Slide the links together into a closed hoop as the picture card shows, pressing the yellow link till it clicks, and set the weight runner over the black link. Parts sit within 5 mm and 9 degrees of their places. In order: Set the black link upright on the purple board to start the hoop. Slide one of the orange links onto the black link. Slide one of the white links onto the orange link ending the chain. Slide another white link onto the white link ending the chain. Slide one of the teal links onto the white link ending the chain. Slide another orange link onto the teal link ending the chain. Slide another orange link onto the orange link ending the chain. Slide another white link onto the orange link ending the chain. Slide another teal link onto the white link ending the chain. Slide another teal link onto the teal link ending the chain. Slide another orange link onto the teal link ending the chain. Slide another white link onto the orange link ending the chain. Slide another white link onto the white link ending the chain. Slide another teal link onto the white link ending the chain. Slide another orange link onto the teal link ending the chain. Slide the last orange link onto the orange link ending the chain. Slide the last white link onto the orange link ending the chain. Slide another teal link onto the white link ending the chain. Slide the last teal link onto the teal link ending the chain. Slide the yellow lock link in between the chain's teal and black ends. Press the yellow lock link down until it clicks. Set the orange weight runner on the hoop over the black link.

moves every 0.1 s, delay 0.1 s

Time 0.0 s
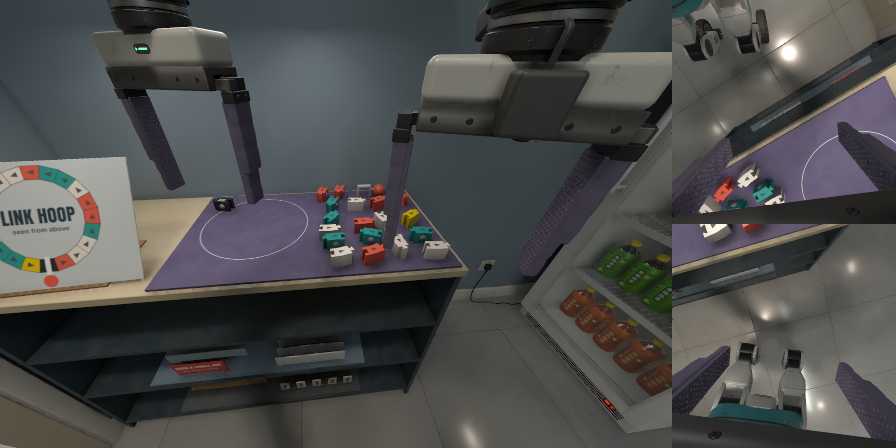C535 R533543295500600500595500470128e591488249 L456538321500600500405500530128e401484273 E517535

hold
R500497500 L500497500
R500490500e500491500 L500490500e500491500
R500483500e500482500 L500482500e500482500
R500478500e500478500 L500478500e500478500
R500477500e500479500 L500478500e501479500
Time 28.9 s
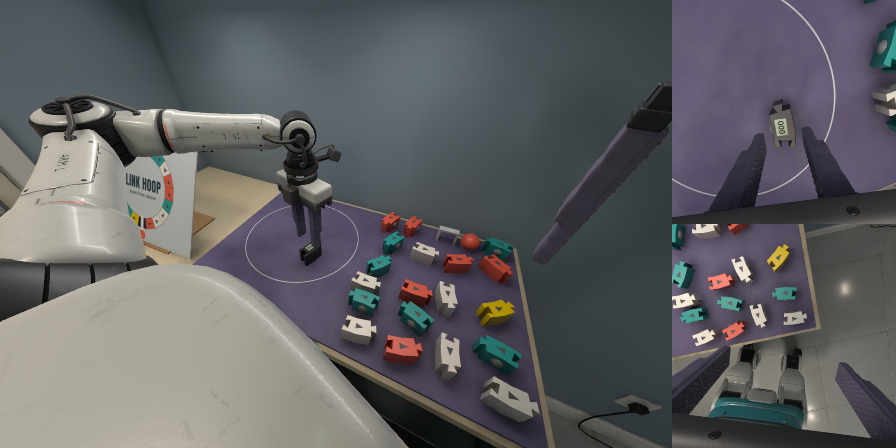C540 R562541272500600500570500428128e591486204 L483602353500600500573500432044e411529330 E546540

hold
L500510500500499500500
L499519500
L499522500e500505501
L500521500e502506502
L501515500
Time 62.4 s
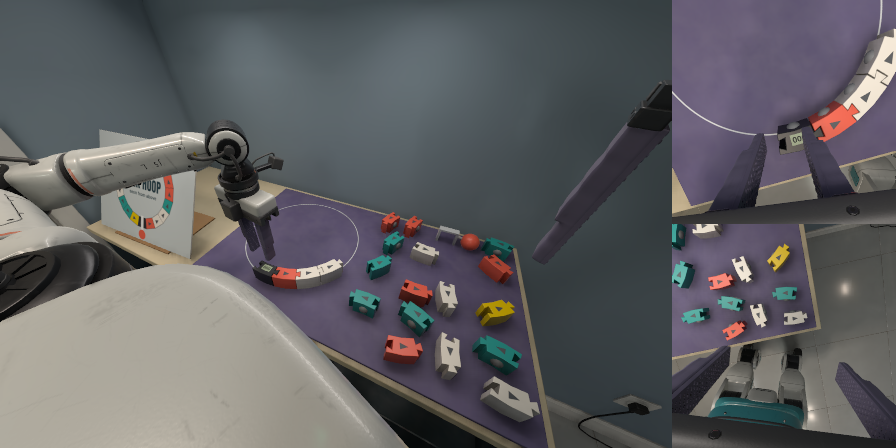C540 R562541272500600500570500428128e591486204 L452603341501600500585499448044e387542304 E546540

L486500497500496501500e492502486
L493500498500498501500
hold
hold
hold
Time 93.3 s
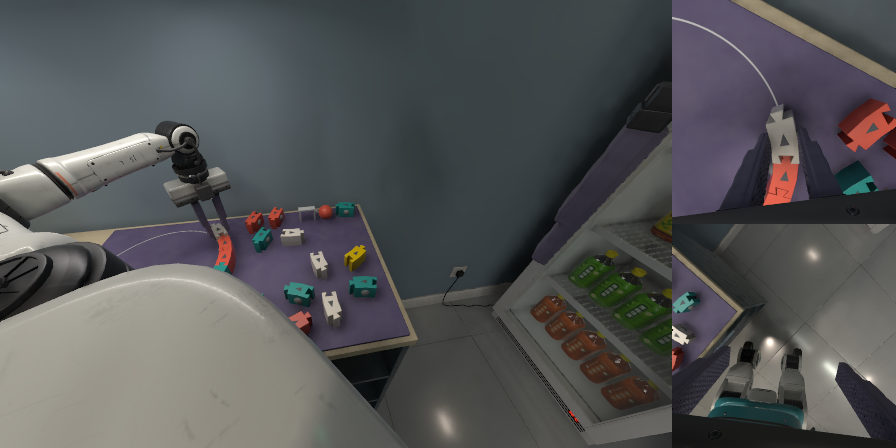C540 R562541272500600500570500428128e591486204 L416612369500600499571501570032e385545300 E546540

L500504500
hold
L500500500
hold
hold
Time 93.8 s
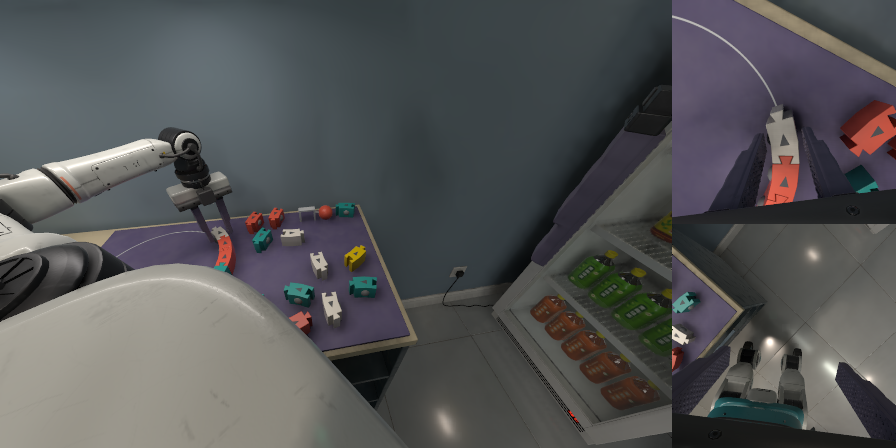C540 R562542272500600500570500428128e591486204 L416613369500600499571501570044e385545300 E546540

L500492500
L501484500
L508481497500505500500
L517482493500511500500
L528486488500519500500
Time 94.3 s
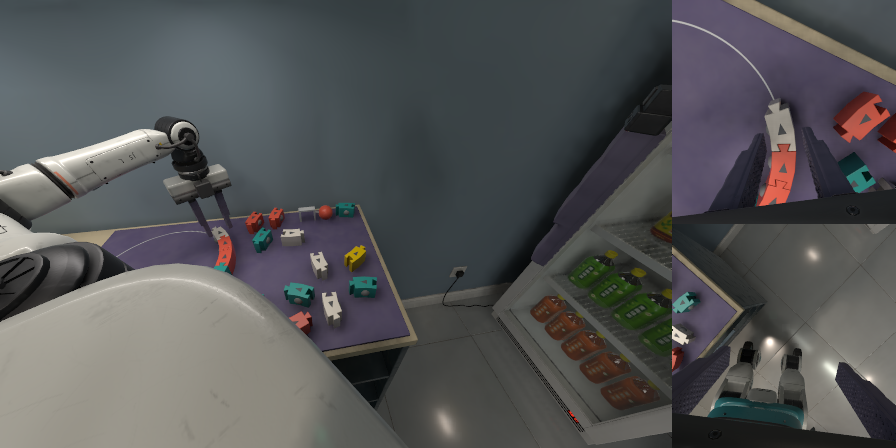C540 R562542272500600500570500428128e591486204 L419606367500600500577500564044e385544301 E546540

L540490483500526500500e504500508
L550495480500532500500e507501513
L555499477499537500500e510498518
L557500476499539500500e513496522
L558501476499538499500
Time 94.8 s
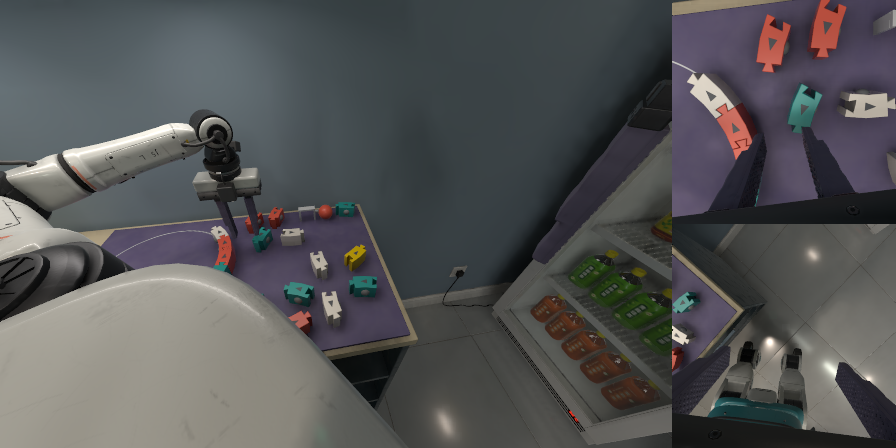C540 R562541272500600500570500428128e591486204 L447603356498600500600502506044e390543309 E546540

L558500476499538499500
L558500476499538499500
L558500476500538499500
L558501476500538499500
L558500476499538499500
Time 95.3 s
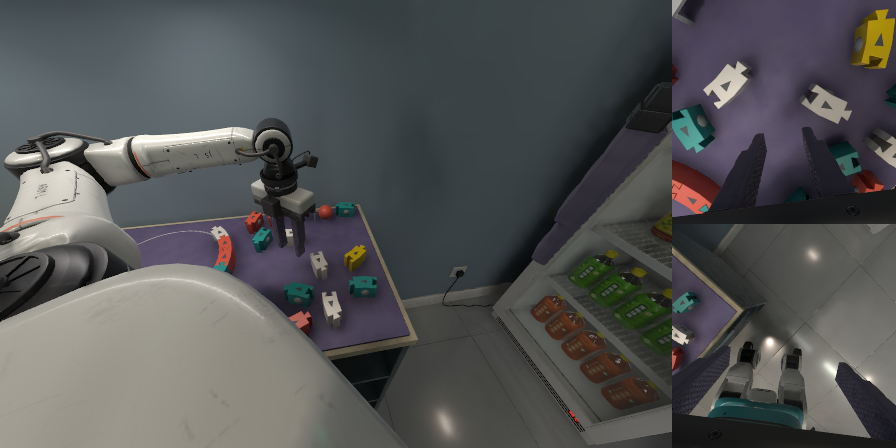C540 R562541272500600500570500428128e591486204 L479603342499600501577501436044e406539327 E546540

L558500476499539499500
L559500476499539499500e556491529
L557501477499537499500e557488523
L548503480500531499500e548494516
L536505485500524499500e540498509
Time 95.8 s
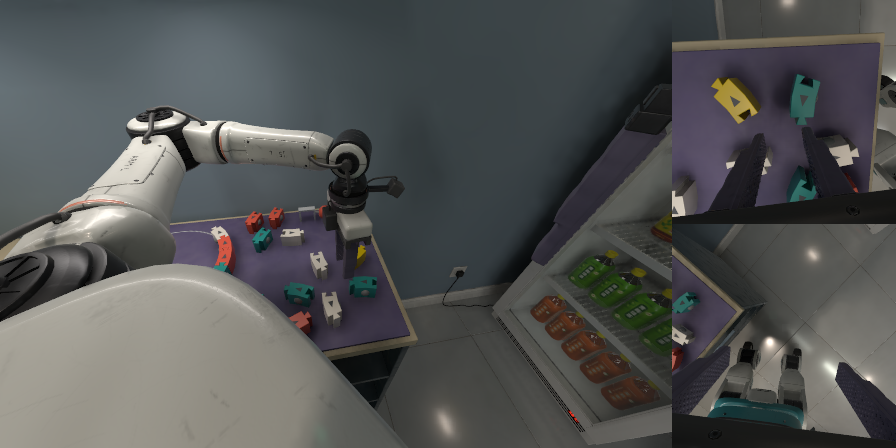C540 R562541272500600500570500428128e591486204 L510603329499600500517501401044e437534342 E546540

L524506490500516499500e525499505
L515506495500509499500
L507504498500504499500
hold
hold
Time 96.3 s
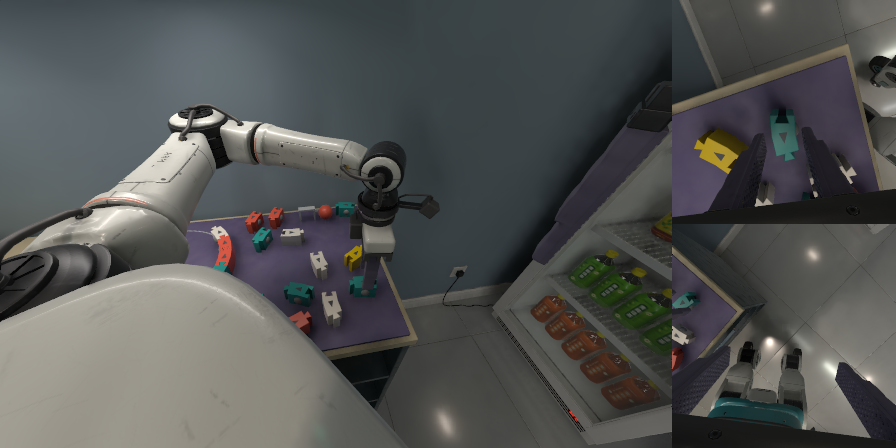C540 R562541272500600500570500428128e591486204 L518606326500600501499501400044e445534344 E546540

hold
hold
L500506500
L499512500499501500500
L499514500
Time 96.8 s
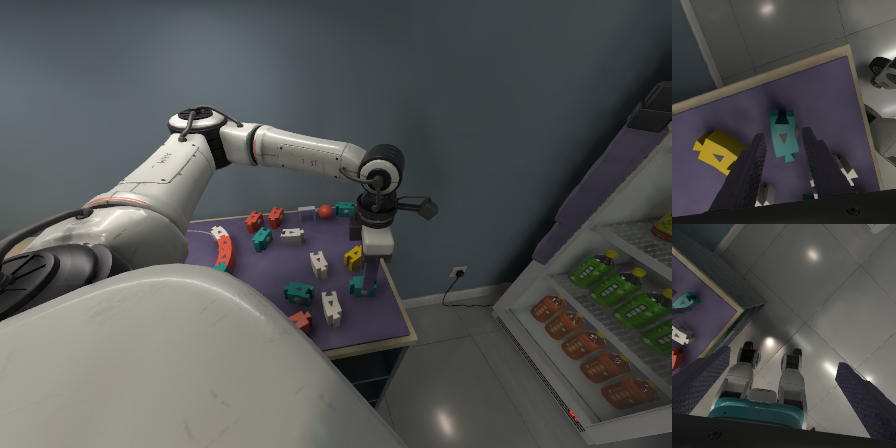C540 R562541272500600500570500428128e591486204 L518608326500600500499500400044e445535344 E546540

L500513501
L500509501
L500505500501500500477
L500502500
L500501500500500500500
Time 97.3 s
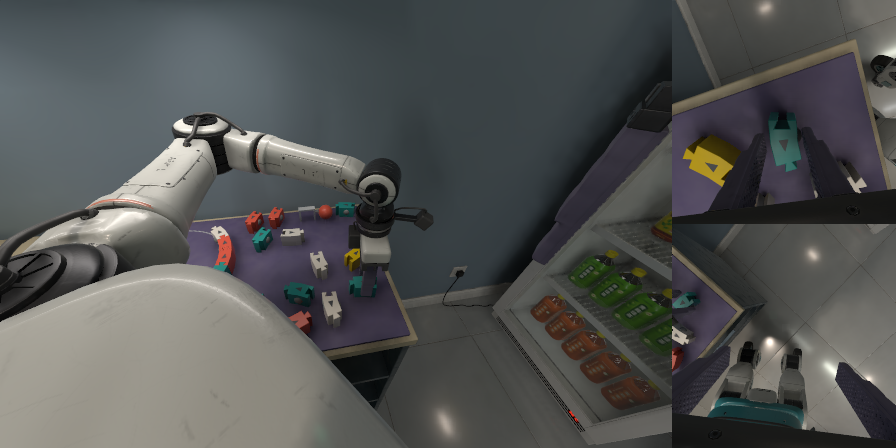C540 R562541272500600500570500428128e591486204 L518613327500600500498500400034e445537344 E546540

hold
L500499500
L500492500
L500483500
L500475500
